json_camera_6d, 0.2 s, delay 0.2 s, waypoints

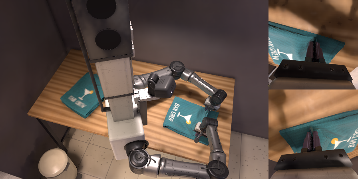R 419 291 1517, -16 51 85, -88 -47 11, 6. L 516 133 1628, -16 50 85, 88 47 -11, 6. Base. Camera 1450, -6 -61 -79
{"right": {"position": [0.419, 0.291, 1.517], "rotation": [-0.452, 0.725, -0.519, -0.877, -0.467, 0.111], "gripper": 0.006}, "left": {"position": [0.516, 0.133, 1.628], "rotation": [0.450, -0.729, 0.516, 0.878, 0.465, -0.109], "gripper": 0.006}, "base": [0.000, 0.000, 0.000]}

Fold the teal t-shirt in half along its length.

{"right": {"position": [0.419, 0.292, 1.518], "rotation": [-0.451, 0.725, -0.521, -0.878, -0.466, 0.111], "gripper": 0.004}, "left": {"position": [0.517, 0.134, 1.631], "rotation": [0.451, -0.730, 0.513, 0.879, 0.465, -0.110], "gripper": 0.003}, "base": [0.000, 0.000, 0.000]}
